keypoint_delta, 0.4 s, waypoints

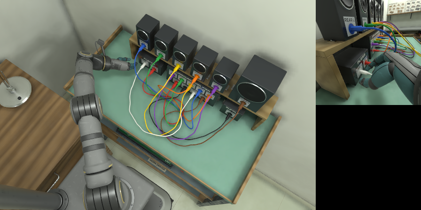R -111 991 617, 45 64 62, 83 -4 -56, 13, tips 12 22 104, 13 58 105, 5 36 61. Base. Camera 1062, 0 92 38, 100 0 0

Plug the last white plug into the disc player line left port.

R443439445459500516474500525t500500500i500499500m500501502 B500500500
